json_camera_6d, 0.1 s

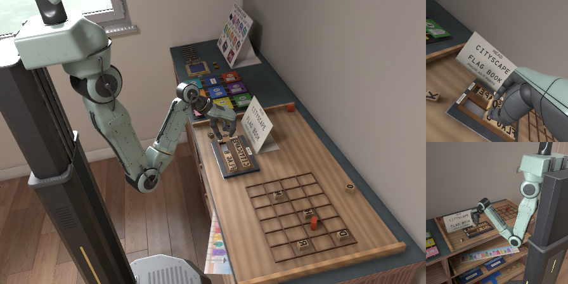R 52 -29 1496, 12 81 57, 97 -22 12, 12, tips 19 33 149, 21 75 150, 8 54 76, -13 52 67. Base. Camera 1802, -12 -80 -58
{"arm": {"position": [0.052, -0.029, 1.496], "rotation": [-0.223, -0.542, 0.810, 0.968, -0.222, 0.117], "gripper": 0.012, "thumb": [0.019, 0.033, 0.149], "index": [0.021, 0.075, 0.150], "middle": [0.008, 0.054, 0.076], "ring": [-0.013, 0.052, 0.067]}, "base": [0.000, 0.000, 0.000]}

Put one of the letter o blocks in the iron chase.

{"arm": {"position": [0.049, -0.003, 1.514], "rotation": [-0.197, -0.558, 0.806, 0.974, -0.208, 0.093], "gripper": 0.000, "thumb": [0.020, 0.044, 0.146], "index": [0.023, 0.064, 0.147], "middle": [0.008, 0.054, 0.076], "ring": [-0.013, 0.052, 0.067]}, "base": [0.000, 0.000, 0.000]}
